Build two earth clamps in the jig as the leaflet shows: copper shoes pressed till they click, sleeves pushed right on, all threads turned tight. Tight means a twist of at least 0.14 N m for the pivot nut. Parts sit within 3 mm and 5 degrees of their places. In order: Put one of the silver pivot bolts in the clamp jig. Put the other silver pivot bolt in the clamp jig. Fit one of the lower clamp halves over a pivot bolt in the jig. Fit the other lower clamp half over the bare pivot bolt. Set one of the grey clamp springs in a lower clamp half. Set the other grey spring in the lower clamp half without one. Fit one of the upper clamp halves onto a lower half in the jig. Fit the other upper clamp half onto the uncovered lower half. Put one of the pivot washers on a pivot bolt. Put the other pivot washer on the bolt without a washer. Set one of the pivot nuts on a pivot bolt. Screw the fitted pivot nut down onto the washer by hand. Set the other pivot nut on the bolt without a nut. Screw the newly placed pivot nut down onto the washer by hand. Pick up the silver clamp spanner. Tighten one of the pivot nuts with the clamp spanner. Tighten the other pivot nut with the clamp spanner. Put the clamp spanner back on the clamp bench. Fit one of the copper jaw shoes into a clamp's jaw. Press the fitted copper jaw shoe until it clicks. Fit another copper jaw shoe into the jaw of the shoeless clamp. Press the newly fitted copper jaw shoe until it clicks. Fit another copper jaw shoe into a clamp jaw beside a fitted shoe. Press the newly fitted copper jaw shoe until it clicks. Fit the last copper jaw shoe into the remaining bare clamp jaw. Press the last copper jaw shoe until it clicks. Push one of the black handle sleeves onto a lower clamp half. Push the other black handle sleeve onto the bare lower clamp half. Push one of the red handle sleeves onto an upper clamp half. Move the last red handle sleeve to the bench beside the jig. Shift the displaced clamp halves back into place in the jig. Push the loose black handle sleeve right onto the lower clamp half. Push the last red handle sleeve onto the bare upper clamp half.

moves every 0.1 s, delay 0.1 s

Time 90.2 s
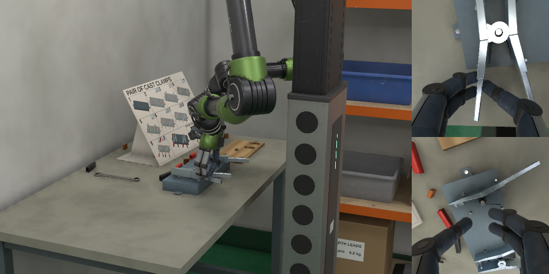C516 R502658783500600500581500442022t500480645i512519646m488518646e599588792 L499674731486599490560516578001t500509644i512491646m488491646e525591646

L500504500
L500504500
L500503500
L500503501
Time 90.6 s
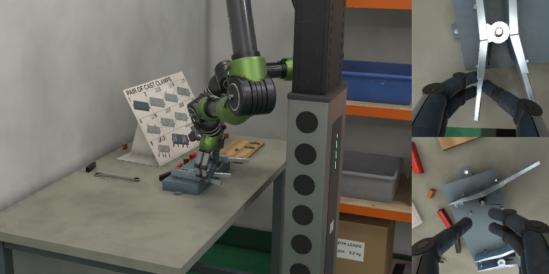C516 R502658783500600500581500442022t500480645i512519646m488518646e599588792 L499676732486599491560516578001t500509644i512491646m488491646e525591647

hold
hold
hold
L500500500t500476487i500523488m500523488
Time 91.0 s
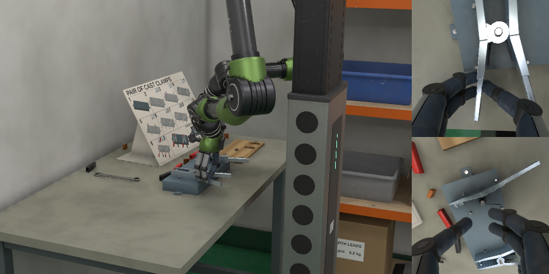C516 R502658783500600500581500442022t500480645i512519646m488518646e599588792 L499676732486599491560516578001t500509644i512491646m488491646e525591647

Lt500492497i500508497m500508497
Lt500501500i500499500m500499500
Lt500502500i500498500m500498500
Lt500503500i500497500m500497500
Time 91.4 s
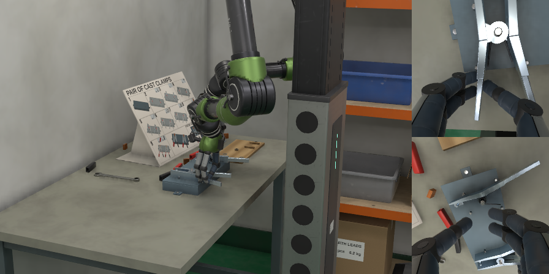C516 R502658783500600500581500442022t500480645i512519646m488518646e599588792 L499676732486599491560516578006t500512645i512489647m488489647e525591647

Lt500504500i500497500m500497500
Lt500508500i500493499m500492499
Lm500493500
Lt500504501i500495500m500495500
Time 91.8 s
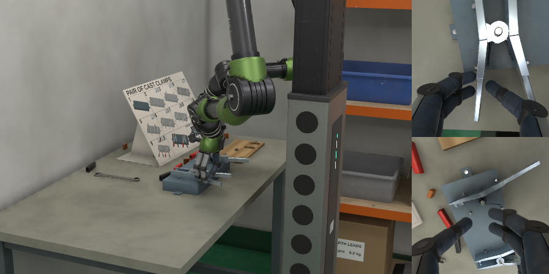C516 R502658783500600500581500442022t500480645i512519646m488518646e599588792 L499676732486599491560516578018t500518645i512483646m488483646e525591647

hold
R500500500500501500500 L500498500
R500500503500508501500 L500493500
R500500507500517501500 L499485499
